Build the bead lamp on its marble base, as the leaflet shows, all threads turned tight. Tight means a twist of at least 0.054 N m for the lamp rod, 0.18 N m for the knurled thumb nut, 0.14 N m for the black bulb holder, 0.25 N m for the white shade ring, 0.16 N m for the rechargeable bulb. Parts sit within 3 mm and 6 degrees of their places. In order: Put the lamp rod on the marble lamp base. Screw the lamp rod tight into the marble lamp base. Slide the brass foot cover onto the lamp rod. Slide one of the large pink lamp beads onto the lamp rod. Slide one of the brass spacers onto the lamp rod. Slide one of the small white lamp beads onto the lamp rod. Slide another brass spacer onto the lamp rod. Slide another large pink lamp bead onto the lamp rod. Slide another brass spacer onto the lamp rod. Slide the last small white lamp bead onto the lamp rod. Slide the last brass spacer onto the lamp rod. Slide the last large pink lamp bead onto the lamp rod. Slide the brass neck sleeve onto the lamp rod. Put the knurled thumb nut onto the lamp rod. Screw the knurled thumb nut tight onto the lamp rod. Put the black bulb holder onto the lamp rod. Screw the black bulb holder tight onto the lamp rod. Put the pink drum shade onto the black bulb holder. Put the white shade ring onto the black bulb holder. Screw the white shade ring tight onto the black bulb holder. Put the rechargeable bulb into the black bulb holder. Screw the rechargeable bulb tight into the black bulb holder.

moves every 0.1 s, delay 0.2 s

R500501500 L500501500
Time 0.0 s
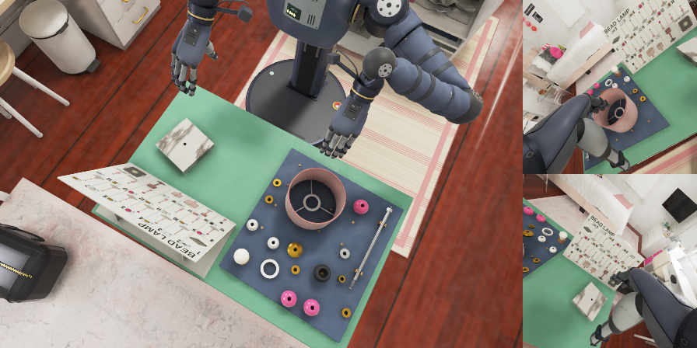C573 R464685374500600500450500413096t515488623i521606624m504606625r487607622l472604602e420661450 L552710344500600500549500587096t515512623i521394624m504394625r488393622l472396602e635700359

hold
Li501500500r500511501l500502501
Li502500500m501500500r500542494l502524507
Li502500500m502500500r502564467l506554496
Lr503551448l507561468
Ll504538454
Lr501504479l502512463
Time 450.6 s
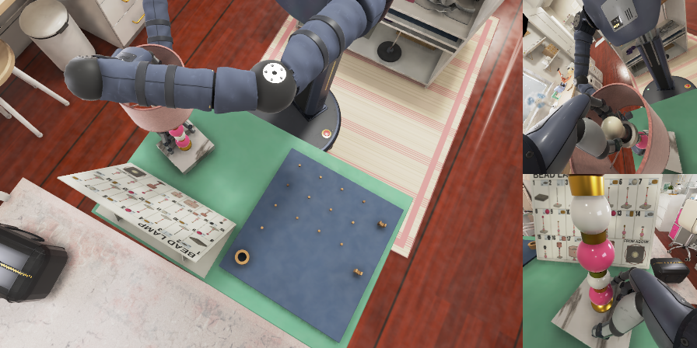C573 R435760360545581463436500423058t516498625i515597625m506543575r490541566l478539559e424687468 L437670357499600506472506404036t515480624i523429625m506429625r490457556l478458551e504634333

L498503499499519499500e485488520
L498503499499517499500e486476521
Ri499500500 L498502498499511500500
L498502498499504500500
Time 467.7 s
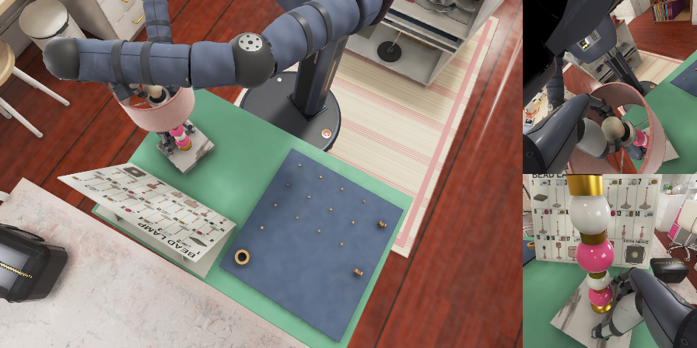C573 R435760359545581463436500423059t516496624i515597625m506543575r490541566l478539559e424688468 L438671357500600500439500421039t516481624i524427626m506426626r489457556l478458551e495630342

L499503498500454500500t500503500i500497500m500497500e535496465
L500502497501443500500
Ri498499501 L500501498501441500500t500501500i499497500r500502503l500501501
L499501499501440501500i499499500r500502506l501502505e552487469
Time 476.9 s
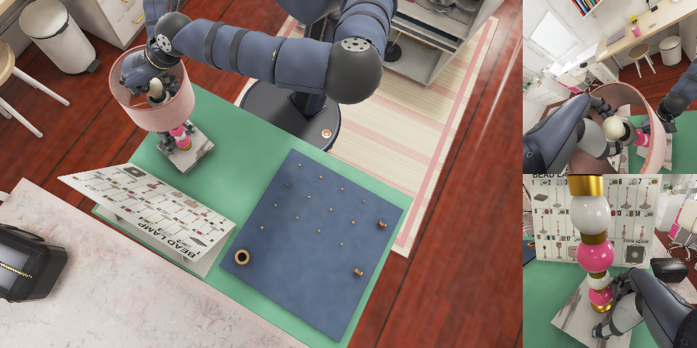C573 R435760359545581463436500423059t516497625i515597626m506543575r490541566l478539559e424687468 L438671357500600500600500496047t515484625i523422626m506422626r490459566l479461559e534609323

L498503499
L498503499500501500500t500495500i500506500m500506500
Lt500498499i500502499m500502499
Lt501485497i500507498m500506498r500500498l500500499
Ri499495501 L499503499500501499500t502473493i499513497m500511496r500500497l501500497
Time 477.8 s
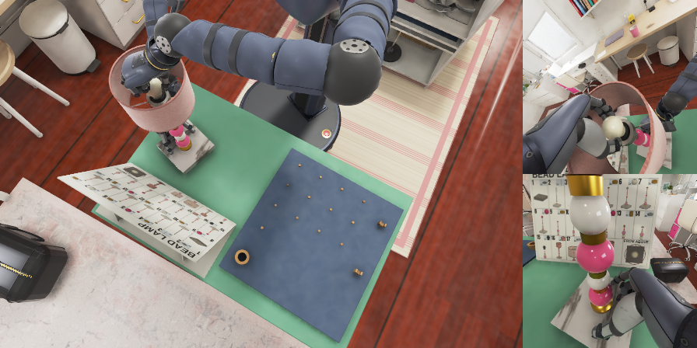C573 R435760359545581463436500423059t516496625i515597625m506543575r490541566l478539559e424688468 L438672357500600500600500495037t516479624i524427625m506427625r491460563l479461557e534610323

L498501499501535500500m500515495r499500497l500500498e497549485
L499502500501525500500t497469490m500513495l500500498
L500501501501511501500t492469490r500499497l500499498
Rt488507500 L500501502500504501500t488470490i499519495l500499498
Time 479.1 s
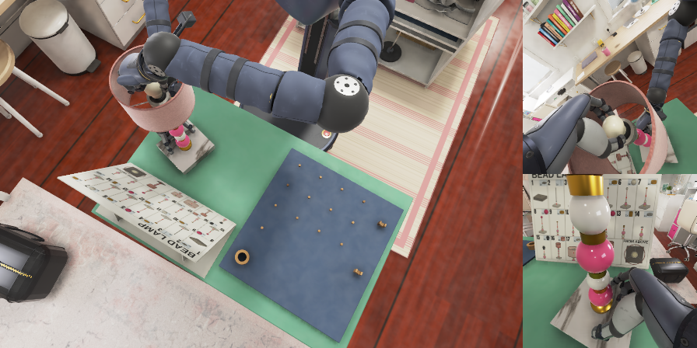C573 R435760359545581462436500424059t516496624i515597626m506543575r490541566l478539559e424688469 L438672356500600500591500459037t524479624i523426626m503429625r491458557l478459551e533624318

Rt488509500 L499500499500496500500t496511500i500490500m501488500r500501502l500500502
L499493498500497500500t493509500i500493500m502489500r499499505l501501505
R499513503t488509500 L499483498t492507500m502492500r499500505
R500508502 L499471498t494502500m502498500
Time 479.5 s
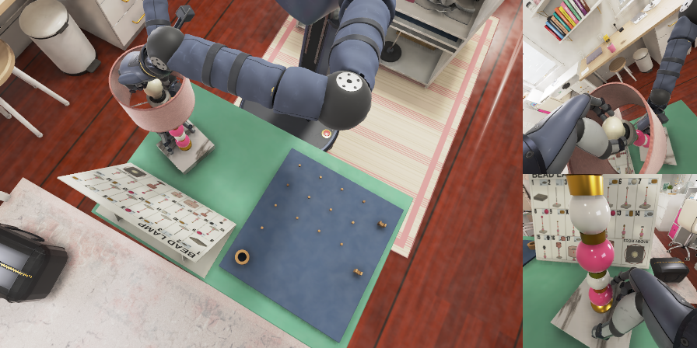C573 R435760360545581463436500423059t516497624i515598625m506543575r490541566l478539559e424687468 L438671357500600500594500466048t525484624i523420626m503423625r491459558l478460552e534623318

R499501501 L500463499500499499500r500500502l500500502
R497495501i499496501 L511465498500493500500t498500500r500500502l500500502
R493490502i500499500 L526472497500487500500r500500502
R488488508t497503500i501502500 L540483496500481500500r500500502l500500502e539481498
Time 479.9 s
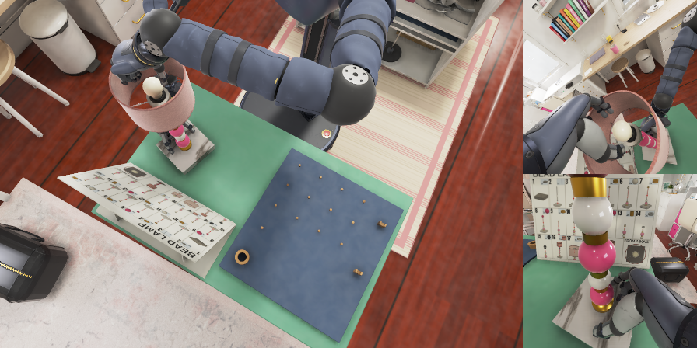C573 R435759360545582464436501423055t513499625i515595626m506543575r490541566l478539559e424687469 L438659356500600500595500468060t516491624i523416626m506415625r490459563l479461557e534618319

R481489515t507495500i501503499 L547492496500477500500r500500502e544484499
R474491522t509492500 L549498496500476500500e544491499
R471491524t508492500 L548499496500476499500e542494500
R469492525t504495500i500501500 L546499496500477499500e538496502
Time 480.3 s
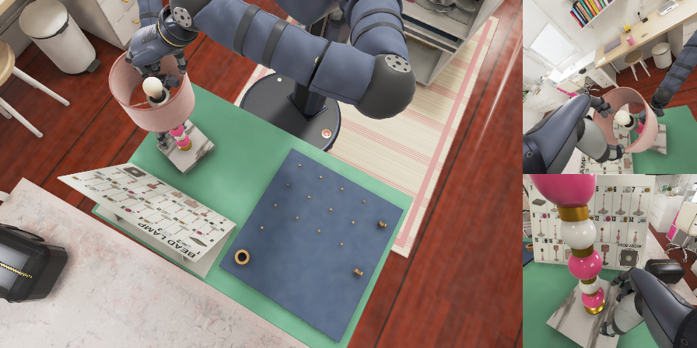C573 R430754363544582463436500423050t506505625i515596626m506543575r490541566l478539559e420683472 L453651355499600500600501493060t515491624i523416626m506416625r490459565l478461559e549611318

R471493524 L544500496500478499500e534498503
R477494520 L535500496500482499500
R483495514 L525500497500488499500
R490498508 L513501499500494499500
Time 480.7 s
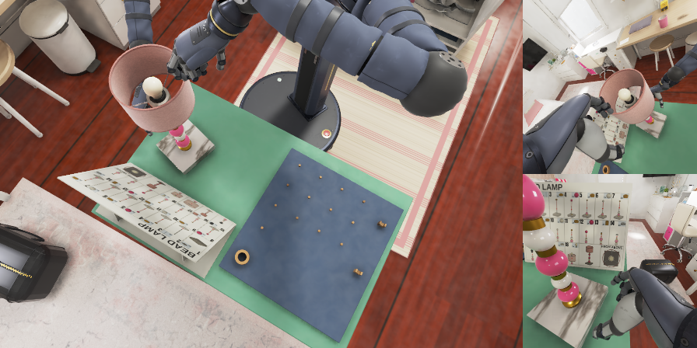C573 R416750375544582463436500423059t514496625i515598625m506543575r490541566l478539559e413668479 L475650353499600500595501531060t515491624i523416626m506416625r490459566l478461559e569611319

hold
R500502500
L500501500500500499500
hold
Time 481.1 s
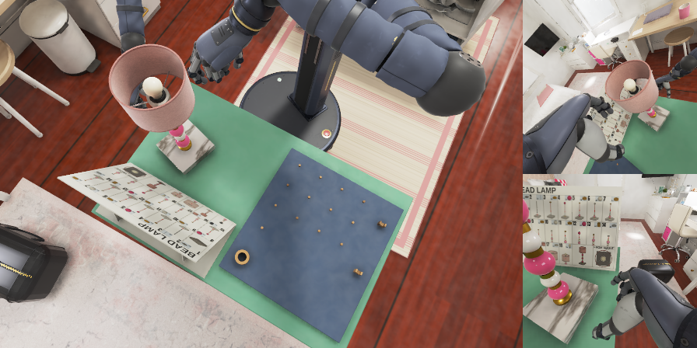C573 R412749378544582463436500423059t515496625i515598625m506543575r490541566l478539559e412664478 L480649352499600500592501538060t515491624i523416626m506416625r490459566l478461559e571611319

hold
hold
hold
hold
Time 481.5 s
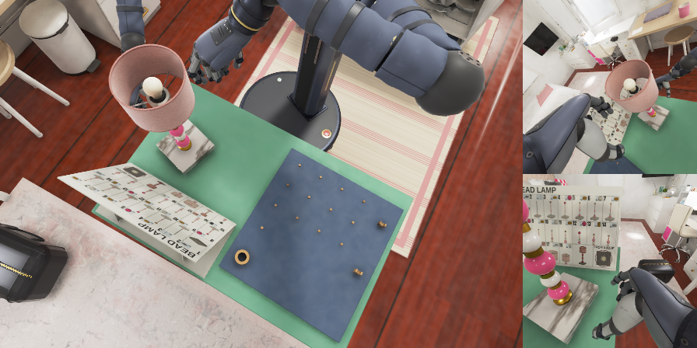C573 R413749377544582463436500423059t515496625i515598625m506543575r490541566l478539559e412664478 L480649352500600500592500538060t515491624i523416626m506416625r490459566l478461559e571611319

L500502500
hold
hold
L500501500
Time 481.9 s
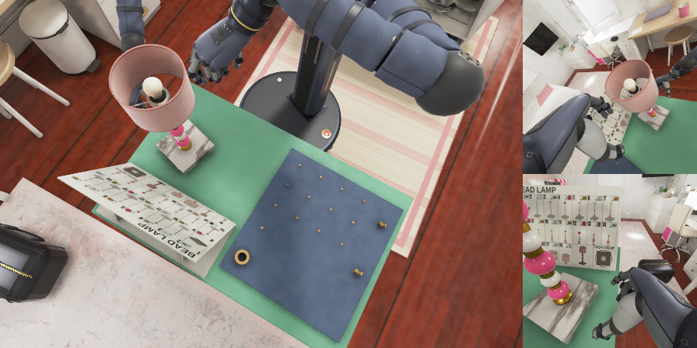C573 R413749377544582463436500423059t515496625i515598625m506543575r490541566l478539559e412664478 L480649352500600500592500538060t515491624i523416626m506416625r490459566l478461559e571611319

hold
hold
hold
hold
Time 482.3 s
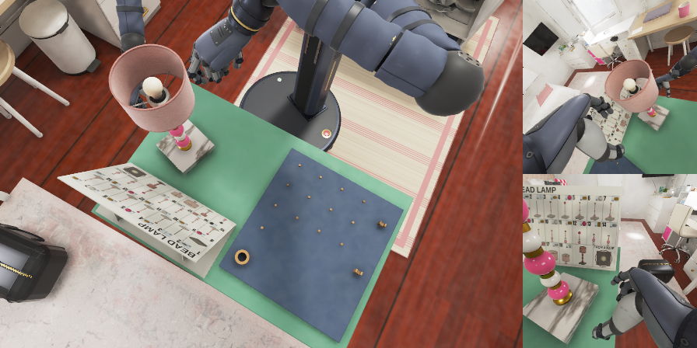C573 R413749377544582463436500423059t515496625i515598625m506543575r490541566l478539559e412664478 L480649352500600500592500538060t515491624i523416626m506416625r490459566l478461559e571611319

done
